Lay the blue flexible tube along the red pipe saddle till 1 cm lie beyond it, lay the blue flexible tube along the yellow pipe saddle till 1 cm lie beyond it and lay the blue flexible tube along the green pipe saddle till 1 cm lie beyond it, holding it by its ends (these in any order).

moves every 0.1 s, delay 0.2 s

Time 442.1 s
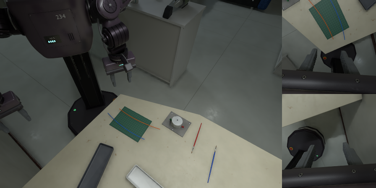C552 R391633320500600500427500432047e329544359 L480627362499600500407500462039e517545426

R513502510500482500500 L505503492500496499500
R513502510500482499500 L505504491500496500500
R514502510500482499500 L505505491500496500500
R514503511500481500500 L505505491499496500500
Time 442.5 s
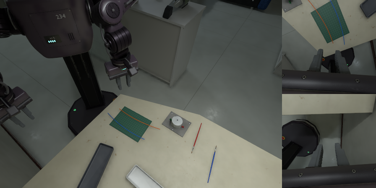C552 R397634324500600500450500414027e332543358 L482629358500600500410500457027e516545423

R515504511500481500500e516496500 L505506491499496500500
R515504511500482500500 L506507491500496500500
R515504511500482500500 L505507491500496500500
R516505511500481500500 L505508490500496500500e496501490
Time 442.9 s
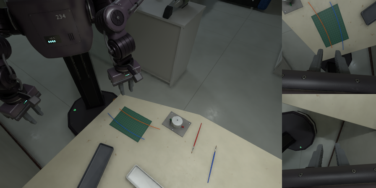C552 R404636328499600500476500403027e338541358 L485632353500600500413500451027e516547420

R516506511500481499500 L505508490500496500500
R516506512500482499500 L505508491499496500500
R516507512500482500500 L505510492499495500500
R516507512500481500500 L505510492500495500500
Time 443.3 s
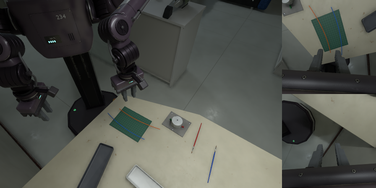C552 R411638333500600500505500400027e344541357 L487636349500600500416500446027e515548416

R516508512500481500500e519499500 L505510491500496500500
R516509511500482500500e519499500 L504511491500497499500
R516509511500482499500e519501500 L504511492500496499500e502513488
R516509511500482499500 L504511491499496500500
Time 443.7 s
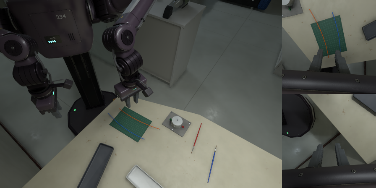C552 R419642338499600500533501406027e352540357 L490641345500600501420500440027e514550412

R515509512500481500500 L504512492499496500500
R515509512500481500500 L504511492500496500500
R515510512500482499500 L504511493500496500500
R515511511500482499500 L503512493500496500500e500512490
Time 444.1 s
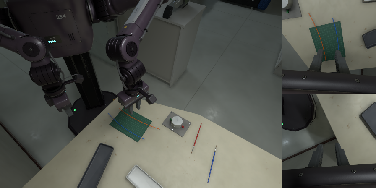C552 R426647342499600500559501419027e360541357 L492646340500600500424500435027e515555409

R515511510500481500500 L503512493500496500500e501515489
R514511510500481500500 L504512493500496500500e500513490
R514511511500482500500 L503512493499496500500
R513511510500482499500 L502511493499496499500
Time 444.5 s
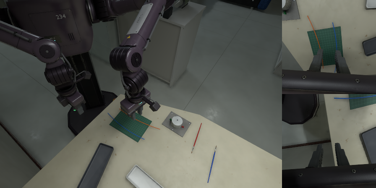C552 R433652347499600501579501439027e368543358 L494652337499600501428500431027e515560405

R513511510500481499500 L502511494500495499500
R512511509500481500500 L502511494500496500500
R512511509500482500500e520504507 L503511494500496500500e500516492
R512512509500482499500 L503511495500496500500
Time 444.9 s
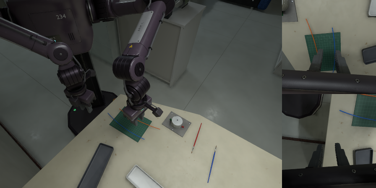C552 R440657350499600500593501464027e376545359 L496658334500600500433500426027e514563402

R511511509499481499500e515509501 L503511496500496500500
R510511508500481500500e512515495 L502510495499496500500
R510510508500482500500e511518493 L501510495499496499500
R510510508500482499500e511516496 L502510495500496499500
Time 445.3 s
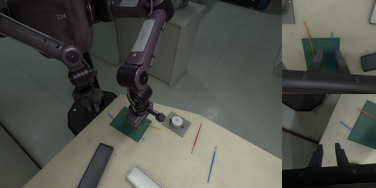C552 R445662354499600500600501493027e383548360 L498663331499600500437500422027e514568399

R510510508500481499500e510516496 L502510496500496500500
R509510507500482500500e509519494 L502509496500496500500e499513494
R508509507500482500500e508520494 L501508496500496500500e499516494
R508509506500481500500e508517496 L501508497500496500500e499515495
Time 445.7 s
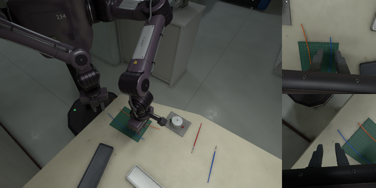C552 R450667357500600500598500521027e387555358 L499668329500600500442500418027e513572397

R507508505499481500500e508515498 L501507497499496500500e499514495
R506507506499482499500e507513499 L501506498500495500500e499514495
R506507506500482499500e506513499 L501506498500495500500e499514494
R505506504500481500500e507512499 L500505498500496500500e497513496
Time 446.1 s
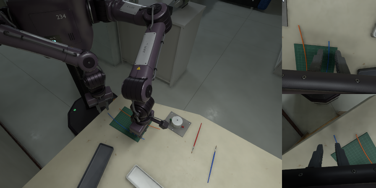C552 R454671359500600500588500548027e390561357 L500671327500600500448500415027e514578396

R504505503500483500500e506512499 L500505498500497499500e498513496
R502503503500490500500e503508499 L500503499
L499500501500499500500
hold
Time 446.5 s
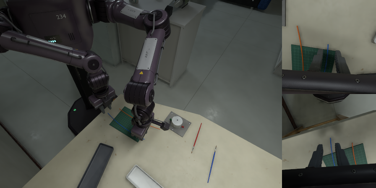C552 R456674360500600500574500567027e391565356 L501674326500600500452500412027e514582395

R498499501500500500500
hold
hold
hold
R498499501 L498498502
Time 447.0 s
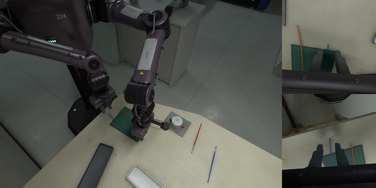C552 R456674361499600500574500567027e391565356 L500674326500600500453500412027e514582395

hold
hold
hold
R500512502500501499493 L501513501500499500493
R501525503500503499500e505526495 L503526501
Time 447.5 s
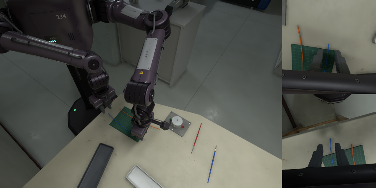C552 R456674361500600500574500567027e391565356 L500673326500600500453500412027e514582395

R501524502e504530494 L503525501500499499500
R500515501e502521496 L500516500
R498509501e500514497 L498509501
R498506501e500511498 L498505502
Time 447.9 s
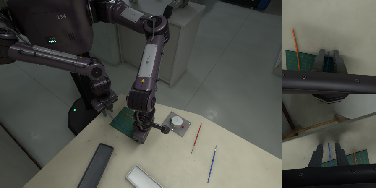C552 R457683361500600500576500565019e392575354 L502683326500600500454501411020e513587394

Re502507500 L499503502
R499503501
hold
hold
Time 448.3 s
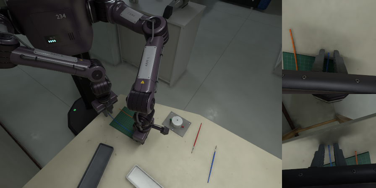C552 R457684361500600500576500565020e392577353 L501684326501600500454500411020e513587394

R499501501 L499501501
R499499501500500500480 L499500501500500500480
hold
hold
hold
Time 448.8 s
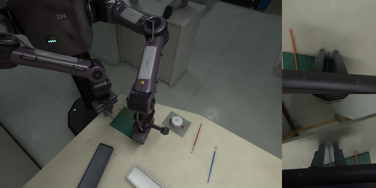C552 R457684361500600500576500565019e392577353 L501684326500600500454500411019e513587394

hold
hold
R499498500 L499498501
R499492500 L499493501
R498487501500499500500 L498487501500501500500
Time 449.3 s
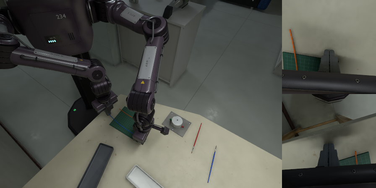C552 R457684361500600500576500565001e392577353 L501684326500600500454500411000e513587394

R497488500498493502500 L498487502498505501500
R496491498497486503500 L499489502496509502500
R497492497496483503500 L501491502495511503500
R497492497495482503500e506495506 L500491502495512503500
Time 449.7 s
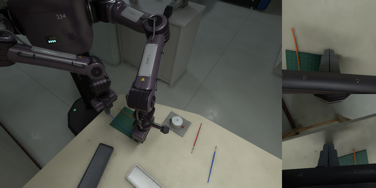C552 R456680361498600498571502571001e393573355 L501680326499600498449498414000e516585397

R496491497495482503500e504497504 L498490502496512503500
R496489496495482503500e502493504 L497489502496512504500
R495488495495483503500e503489506 L496488502496512504500
R496488495495483502500 L495487502496512504500
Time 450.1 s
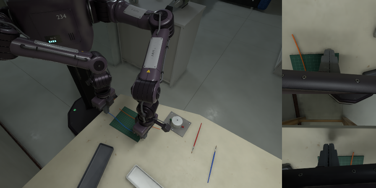C552 R455676359495599490549511587001e394569357 L501676327493599492435489425000e520583403

R495488494495483502500 L494487502496511504500
R494488493495483501500e495491500 L491488502497511504500
R492490492495482501500e491496495 L488490501497512504500
R490492490495482501500e490495495 L486492499497512504500
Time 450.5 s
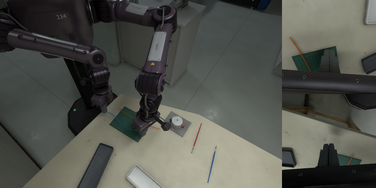C552 R453671357495598481524519595001e393564358 L500671327485598488424481438000e522582407

R490494489495483500500 L484494499497512504500
R490495490494483500500 L482495500497512505500
R490497490494483499500 L481497501498511505500
R491498489495483499500 L480498500498511505500
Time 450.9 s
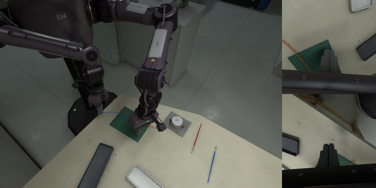C552 R450668352501596473497527596001e388560356 L493668327476596487415473455000e523582407

R491499489495483499500 L479498499498512505500
R492499488495483498500 L479499500498512505500
R494499489495482498500 L479499501498512505500
R494499489495482498500 L479499502499511505500e495499491
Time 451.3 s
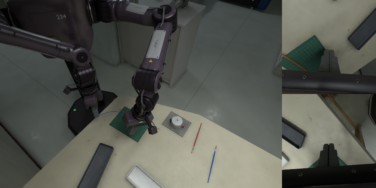C552 R446667347510594467472535590001e381556355 L485667327467594489411465471000e522583405

R496499489495483497500 L479499502499511506500
R497499490496483496500 L479499501499512506500
R498499490496483497500 L479499502499512505500
R499499490496483497500 L478499502499511505500
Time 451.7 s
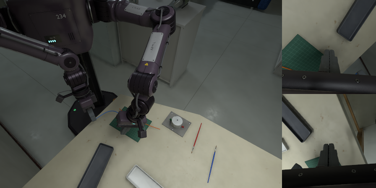C552 R444667342523591464451543576000e374553352 L476667327457590494411457488000e519583402

R500499491497485497500 L480499503500508503500
R501499492499489498500e485505494 L482499503500505501500
R501499493500493499500e488508493 L483499503500502501500
R501499495500496500500e491509493 L486499502500499501500
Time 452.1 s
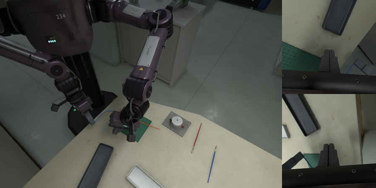C552 R444667337535588467437548560000e367553350 L467667328452588501412452501000e517583399

R500499498500498500500 L491499502
R499500500
hold
hold
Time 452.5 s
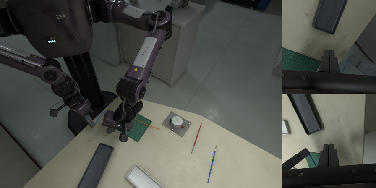C552 R445667335537588469433548557000e364555349 L463667328451587501413451501000e517584399

B500503499
B499510497
B497520493
B496530489
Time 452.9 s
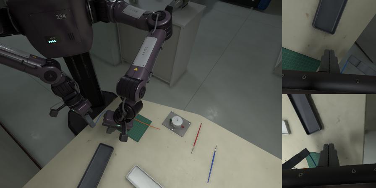C552 R446667335537588469434548557000e365555349 L463667329451587501413451501000e518584399

B495539486
B494546483
B494552481
B493557479
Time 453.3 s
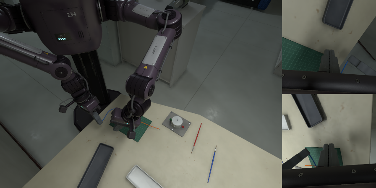C552 R456667340536588467436548560000e376555357 L474667333451587503413451505000e531584400

B493559478
B493559478
B493558479
B493555480
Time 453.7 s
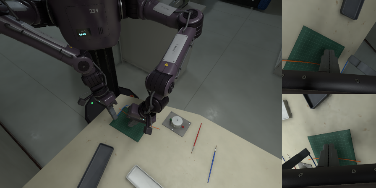C552 R473667346533588465440548564000e395555369 L490667338451587506414451511000e552584401

B494550481
B495544484
L498499500 B496536487
B497526490
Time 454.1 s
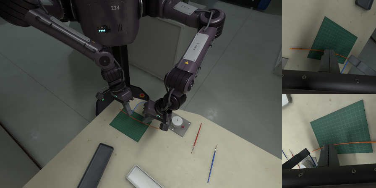C552 R489667351531588463444548567000e411555378 L505667341452587509414451516000e570584401

B498516493
B499507497
B502508497
B505518494
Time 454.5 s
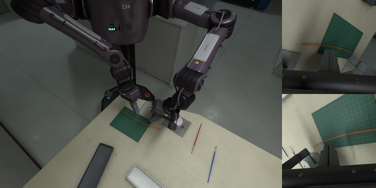C552 R494667352530588462446548569000e417555381 L510667342452587510415451518000e576584400

B509532489
B512543485
B514550483
B515553482
